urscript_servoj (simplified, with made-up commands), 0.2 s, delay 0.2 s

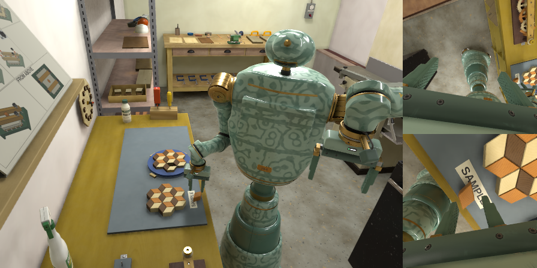R joints -22 -4 9 135 55 -142 33, 209 -274 70, 1 -1 -100, 22 -97 1, 43. L joints 129 32 -109 80 161 -120 86, 481 200 502, 0 0 -100, 0 -100 0, 110. Torso joints 480. Base. Camera 1087 69 935, -80 -30 -52, -37 93 4
right: servoj([-0.3877, -0.0689, 0.1587, 2.3561, 0.9678, -2.4804, 0.5696])
right: rq_move(155)
left: servoj([2.2541, 0.5556, -1.9110, 1.4025, 2.8093, -2.0879, 1.4949])
left: rq_move(0)
set_torso([0.480])
set_base([0.000, 0.000, 0.0000])

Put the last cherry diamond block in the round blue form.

right: servoj([-0.3927, -0.0644, 0.1346, 2.3487, 0.9466, -2.4515, 0.5633])
left: servoj([2.2550, 0.5553, -1.9110, 1.4023, 2.8100, -2.0882, 1.4954])
set_base([0.000, 0.000, 0.0001])
